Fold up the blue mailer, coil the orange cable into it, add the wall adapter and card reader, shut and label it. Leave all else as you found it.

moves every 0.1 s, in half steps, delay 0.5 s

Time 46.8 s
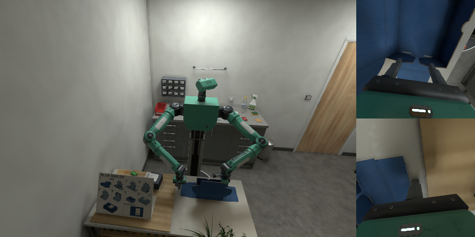C529 R507810487499600500401499511000e442708532 L595794478500600498511502599081e673709520

R520464499
R526466498
R531472497
R534480496
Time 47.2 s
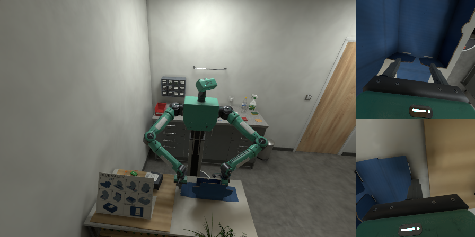C529 R508806487499600500401499511000e442706531 L595794478500600498511502599082e673709520

R537484496
R538490497
R537498496e524500485
R526506498
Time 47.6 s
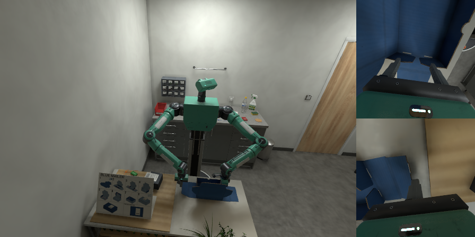C529 R511801487499600500401499511000e442703530 L595794478500600498511502599082e673709520

R506510499501500498516
R492506502
R486500503499500497524
R486488503
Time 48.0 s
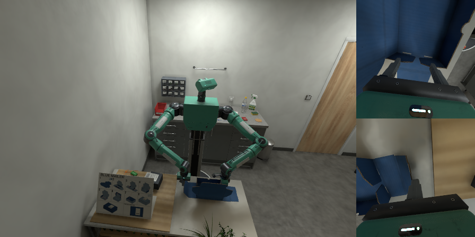C529 R516798486499600500401499510000e445702527 L595794478500600498511502599082e673709520

R491478503500500500515
R502468501
R513464499500500500512
R527460496
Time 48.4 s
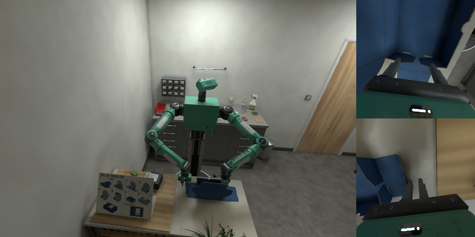C529 R515799486500600500401500510029e445702528 L595794478500600498511502599082e673709521

R538460494500500500504
R548462494
R556464492
R563474492
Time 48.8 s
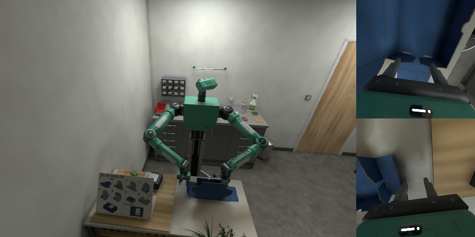C529 R516792486500600500401500510056e443699528 L595794478500600498511502599082e673709521

R569486491 L504528508504500501495
R570500492 L504530508
R569510494 L504526505503500499494
R559522494 L504526505504500498500
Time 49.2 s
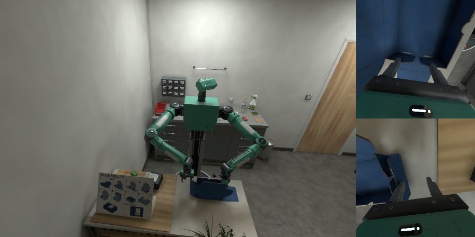C529 R524785485500600500401500510060e448696525 L595794478500600498511502599082e673709520

R547532495
R534540496
R523544498
R513544499
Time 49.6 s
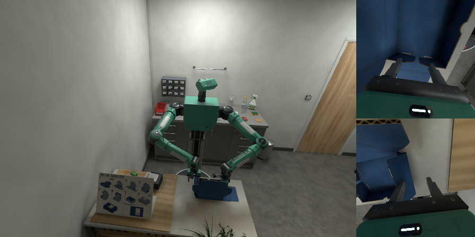C529 R538784484500600500401500510060e459697520 L595795478499600498511502599067e673709521

R506540499500500500500
R497540501
R492536502
R492524502
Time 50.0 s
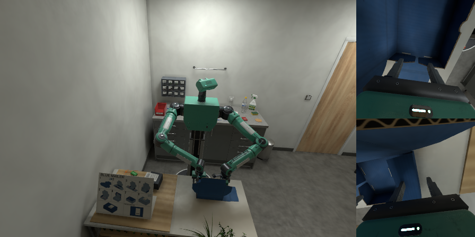C529 R546792483500600500401500510060e467703518 L595795478499600498511502599067e673709521

R494510501
hold
L505522503
R498502499497500501500
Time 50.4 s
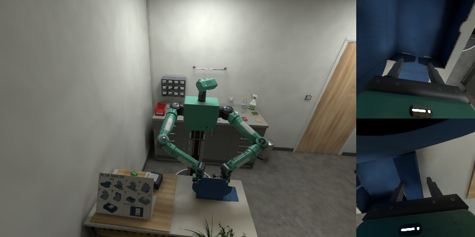C529 R546800483500600500401500510060e469707519 L595795478499600498511502599067e673709521

R496502492483498508500
R491504484468496515492
R490504479459496518500
R488504478456496519487
R490500479456494519500
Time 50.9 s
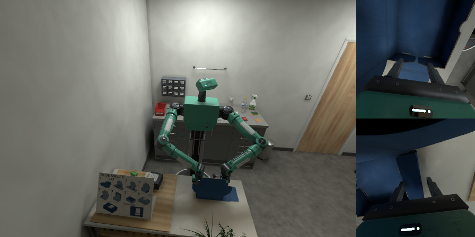C529 R546801483500600499401500510060e469708519 L595795478499600498511502599067e673709521

R489500481458494520490
R491500482458494520500 L502518504
R488500482458496520490 L502516504
R488500482456496519500 L502516504
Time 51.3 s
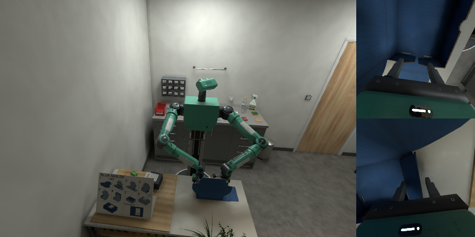C529 R544801480491597477401493509043e472705518 L595795478499600498511502599067e673709521

R490502483460496516490
R492508487475498512500
R494518491490500508500
R493528493
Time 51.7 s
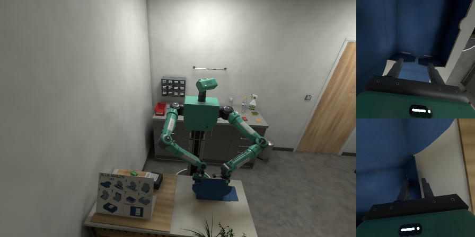C529 R543801476480581445402482508026e477705517 L595795478499600499511501599069e673709520

R494538494
R496544495
R498546499
R502546501501506503500
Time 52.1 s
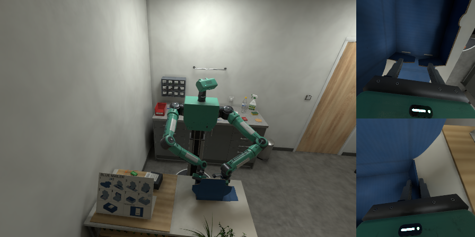C529 R542800474478568430403477509021e481707517 L595795478500600498511502599069e673709520

R502542501 L502514504
R504540501
hold
hold
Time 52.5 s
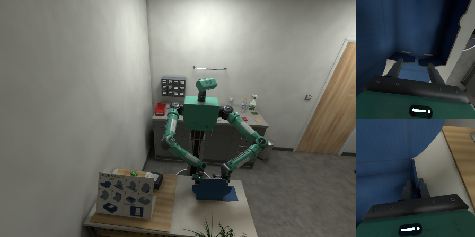C529 R541803473478568430403477508021e481709517 L595795478500600498511502599069e673709520

hold
hold
hold
hold
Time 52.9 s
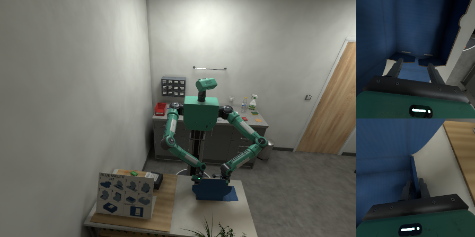C529 R541805474477570432403477508021e481709517 L595795478500600498511502599068e673709520

hold
R506536499492502504509
hold
hold
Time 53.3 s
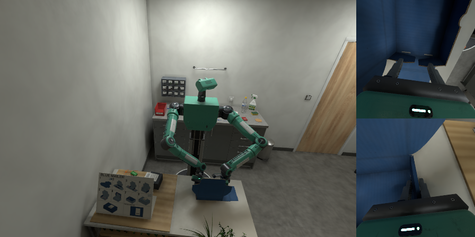C529 R541805474477570433403477509021e481709517 L595795478500600498511502599068e673709520

hold
hold
hold
hold
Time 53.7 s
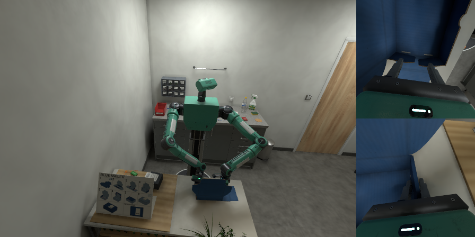C529 R541805474477570433403476509024e482710517 L595795478500600498511502599068e673709520

hold
R507522497 L497512505
R507514497 L489510505
R507512497 L484506506
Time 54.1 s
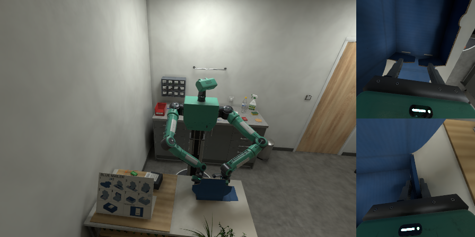C529 R541806474477570433403476509024e482710517 L595795478500600498511502599068e673709520

L486500507503496499460
L507480504502480501460
L532460502502460501460
R502514501 L555466496500440500460e540480522
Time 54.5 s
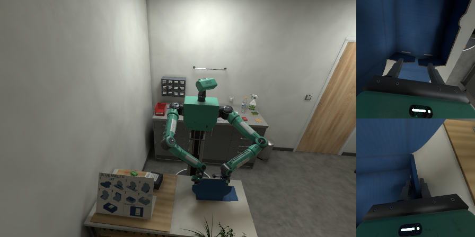C529 R541806474477570433403476509024e482710517 L595795478500600499511501599068e672710520

L565492496500430500472e540490527
L568506493500424500500e538498530
L568510493500422500500e536502532
L569512494500422500500
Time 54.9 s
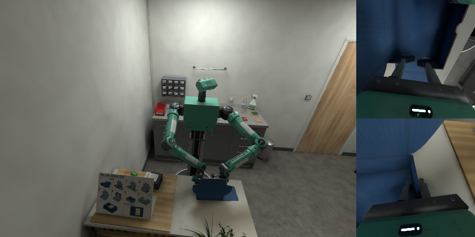C529 R541805473477570432403476508023e482710517 L595792479500600499501501600033e674708521

L571520495500424500500
L569530494500424500500
L567540494500424500500
L568552493499424502500
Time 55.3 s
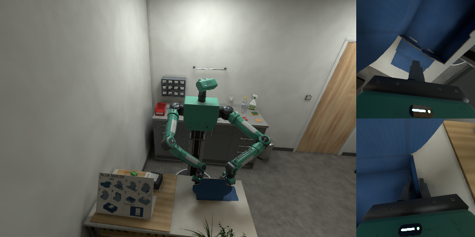C529 R541805473477570432403476509023e482710517 L608790477500600500453500588000e683707527

L567554494498428499500e511514519
L546538497498454499500
hold
L497500501500498500500
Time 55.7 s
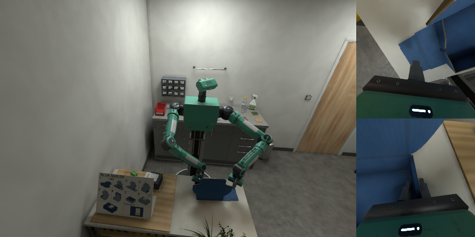C529 R541805473477570432403476509023e482710517 L622795476500600500413500550000e689709534

L497498501
L497502501500500500500
L497510505500498500500
L494518508500496500500
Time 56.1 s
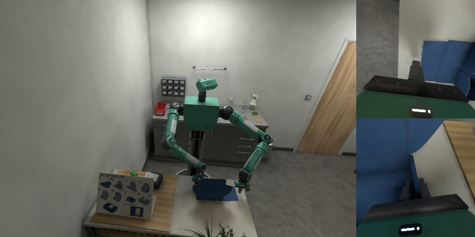C529 R541805473477570432403476509023e482710517 L633804475500600500401500511000e691711537

L495522511500494500500
L495522511500494500500
L495524511500494500500
L493522510500494500500
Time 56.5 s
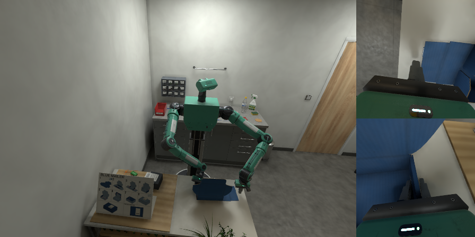C529 R541805473477570432403476509023e482710517 L633804475500600500401500510000e690711537

L486514507
L479508505500498500500
L477500506
L481492504
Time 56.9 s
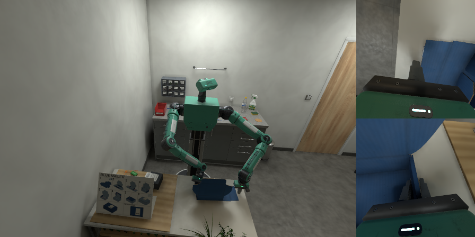C529 R541805473477570432403476509023e482710517 L632809477500600500400500506000e690714538

L483480503
L482470502
L476466503
L473466504
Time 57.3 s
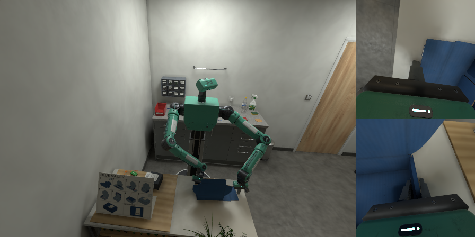C529 R542805473477570432403476508023e482710517 L631810478501600500400501504000e689715537

L469468503
L467474502
L463482504
L459488504
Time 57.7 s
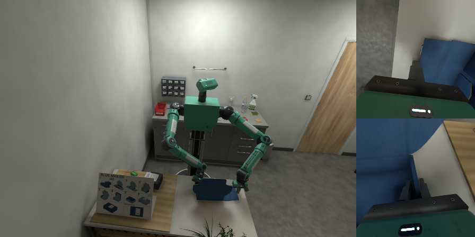C529 R542805473477570432403476508023e482710517 L630805478502600500400502503000e690713537

L459494504e486502485
L459504504e486504485
L473512504
L489520502501502503516
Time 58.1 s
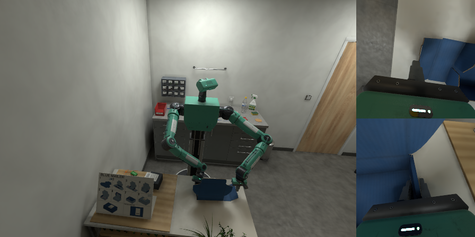C529 R542805473477570432403476509023e482710517 L626799478502600500400502503000e689711536

L508508498
L513498502499500502530
L513486502
L509476501500500500514
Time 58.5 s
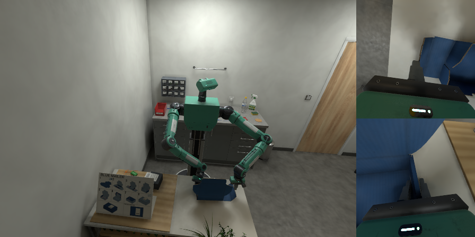C529 R542805473477570432403476509023e482710517 L621797478501600500400501504000e687712534

L497468501500500500500
L486464500500500500512
L473460501
L463460501500500500504
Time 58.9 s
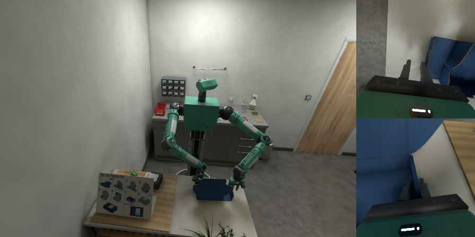C529 R542805473477570432403476509023e482710517 L623799478500600500400500504030e689711535

L450462502
L443464502
L436474502e466500468
L430486503
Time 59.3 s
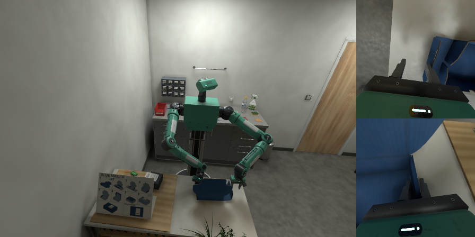C529 R542805473477570432403476509023e482710517 L621792478500600500400500504056e689709535

L428500502
L430510503
L440522503
L453530502
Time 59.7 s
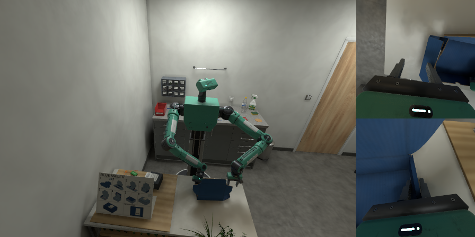C529 R542805473477570432403476509023e482710517 L612785479501600500400501504060e685709530

L467538502
L474542502
L484544502
L494540501e487514498
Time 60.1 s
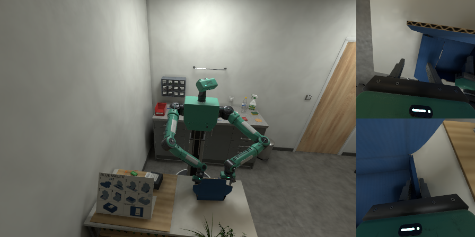C529 R542805473477570432403476509023e482710517 L598786479501600500400501504060e676712524

L503538502e493510500
L509536501
L507522500
hold
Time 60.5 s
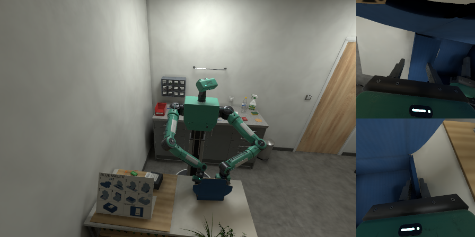C529 R542805473477570432403476509023e482710517 L591793479500600500400500504060e670717522

L500500500
hold
hold
L503502492482502495500
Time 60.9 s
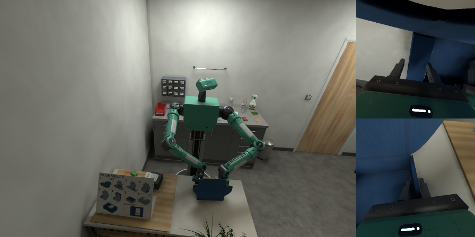C529 R542805473477570432403476509023e482710517 L592801480500600500400500504060e670719523

L506502485465504491492
L508502481456506487500
L510502478454506486484
L513502477453506488500
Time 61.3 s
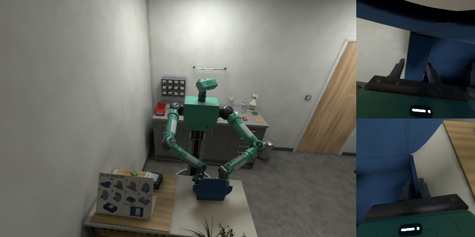C529 R542805473477570432403476509023e482710517 L592801479500600500400500504060e670719523

L515500474452504485490
R492514502496500502506 L512498475452504485490e494516506
L505496479451504486478e491518503
L506494480451504486500
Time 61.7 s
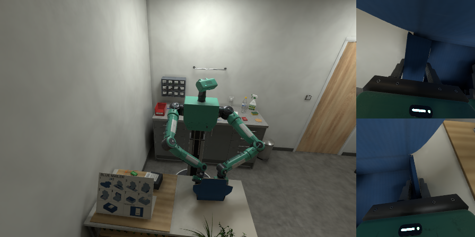C529 R542805473476569432403476509023e483710517 L592802477505597477400506507055e671720525

L500496486456504487490
L498498489471502490500
L493506496
L494514498
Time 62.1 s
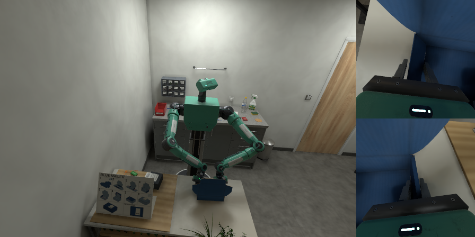C529 R543805473476570432403477510023e483710517 L594802472510584447402516507034e672723527

R495516504494498501500 L494522498
L494532498
R495516504 L493542500
L492546502
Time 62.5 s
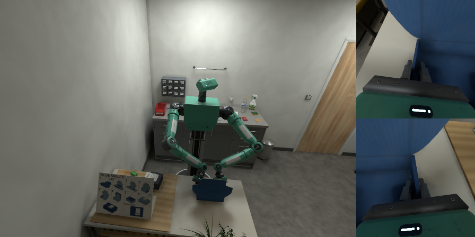C529 R542805473476570432403476510022e483710517 L596802470512569428403523505022e671726528

L492546502e473522497
hold
hold
hold
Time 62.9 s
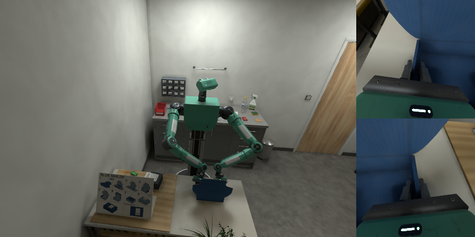C529 R542805473475569432404476510022e483710517 L596803469512568427403523506022e671727529

L498502496500500500500
hold
L496500495
hold
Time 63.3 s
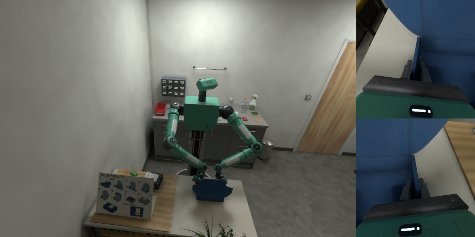C529 R542805473475569432404476510022e483710517 L596805470513570430403524505022e670727528

hold
L499498502500500500500
hold
hold
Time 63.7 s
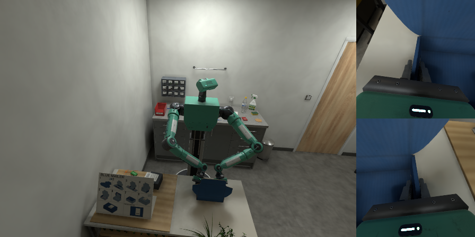C529 R542805473475570433404476511022e483710517 L596805469511572432403522507021e671726528

hold
L500502500
L497516498492496494500
L494532498486494493500
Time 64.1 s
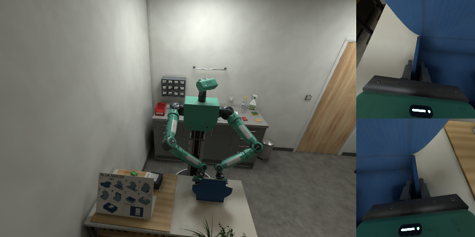C529 R542805473475570433403476510022e483710517 L596804470509573432402520508019e672726529

L493538500488494492510
hold
L494532501491496496490
hold
hold
